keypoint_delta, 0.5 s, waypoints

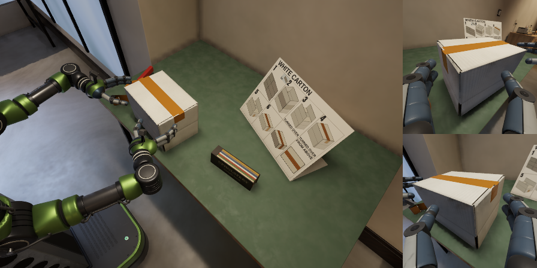R -163 671 520, 26 17 95, 96 0 -27, 119, tips 0 -68 147, 12 68 147, -12 68 147. L -314 672 704, 98 17 7, 7 0 -100, 120, tips 0 69 147, 12 -69 148, -12 -68 147. Base. Camera 855, 0 81 58, 100 0 0

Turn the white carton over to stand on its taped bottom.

R501546512526500494479500506t500510499i500489499m500489499 L513546502497501523501501476t500489499i500512499m500512499 B500500500
